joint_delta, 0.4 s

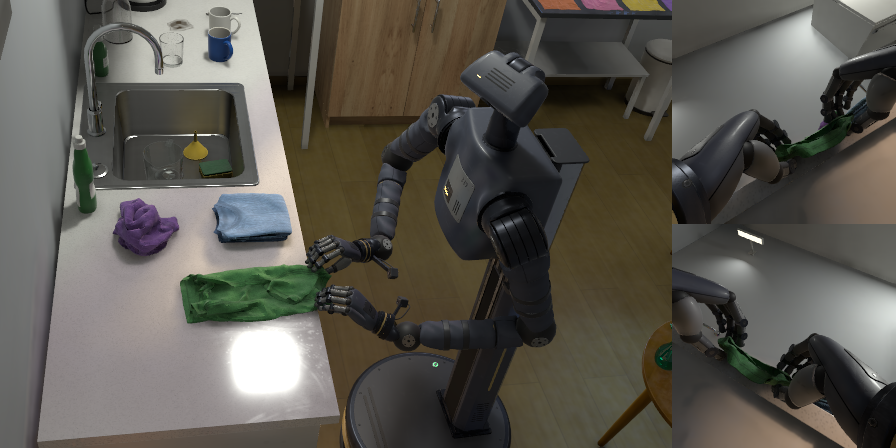R joints 8 38 -71 109 -103 -56 121, 425 -43 13, 87 35 -34, 31 13 94, 20, tips 15 28 124, 21 63 125, 4 63 125, -13 60 122, -28 62 109. L joints -27 1 -11 109 -35 28 32, 428 62 13, 85 -41 -35, -31 15 -94, 21, tips 15 -28 125, 21 -64 126, 4 -63 126, -13 -64 122, -28 -66 109. Torso joints 755. Base. Camera 827 1312 1434, -23 -71 -66, -97 21 11

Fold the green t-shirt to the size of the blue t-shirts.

R500500500500500500500490t501510498i500494498m500497499r500497499l500497500 L500500500500500500500479t502475492i499512496m500507497r500506500l500505500 B500500500
